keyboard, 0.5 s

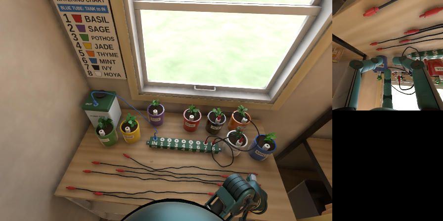R 324 686 204, 34 78 53, -60 -26 76, 28, tips 0 -22 152, 19 11 152, -19 11 152. Base. Head 6 48. Camera 818, 0 75 66, 100 0 0

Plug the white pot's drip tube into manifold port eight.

> d33 f20 w21 k27 q14 l16
